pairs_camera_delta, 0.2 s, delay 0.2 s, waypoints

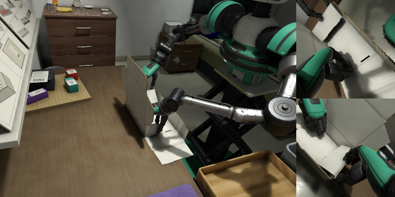R -3 -53 1071, -13 86 49, -72 26 -65, 40, tips 15 19 125, 22 78 125, 4 71 124, -13 74 122, -27 76 109. L 39 138 906, -16 92 35, 42 39 -82, 26, tips 15 -34 125, 20 -46 120, 4 -104 124, -13 -107 121, -28 -103 103. Base. Camera 1402, 11 -82 -56

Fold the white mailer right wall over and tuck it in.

R: position x=-5 y=+12 z=+6 rotation rx=-7.5 ry=-7.2 rz=+8.5 grip=-1 thumb thumb_x=+0 thumb_y=+1 thumb_z=-1 index index_x=-1 index_y=-4 index_z=+0 middle middle_x=+1 middle_y=+4 middle_z=+2 ring ring_x=+0 ring_y=+1 ring_z=+0 little little_x=+0 little_y=+0 little_z=+0 | L: position x=-1 y=+5 z=+2 rotation rx=-0.7 ry=+0.4 rz=-0.6 grip=-15 thumb thumb_x=+2 thumb_y=-18 thumb_z=-6 index index_x=+0 index_y=+11 index_z=-6 middle middle_x=+0 middle_y=-1 middle_z=+1 ring ring_x=+0 ring_y=+0 ring_z=+0 little little_x=+0 little_y=-2 little_z=+0 | base forward=+0 left=+0 turn_left=+0.0
